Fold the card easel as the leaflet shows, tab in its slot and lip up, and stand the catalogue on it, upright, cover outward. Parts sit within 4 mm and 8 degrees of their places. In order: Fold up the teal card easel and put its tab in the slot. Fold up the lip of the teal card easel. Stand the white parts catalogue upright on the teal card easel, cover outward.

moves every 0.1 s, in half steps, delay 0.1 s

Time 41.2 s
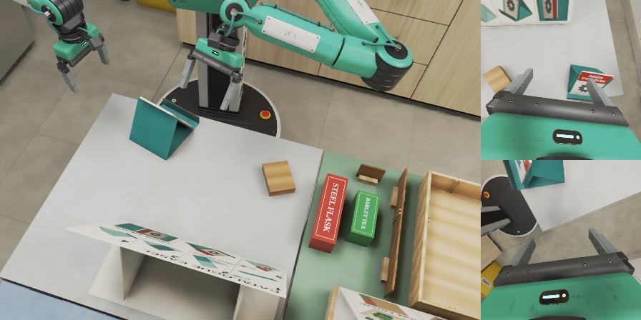C556 R413723466507600496451500413110e335676523 L489712440468579448415501553110e596687452

done
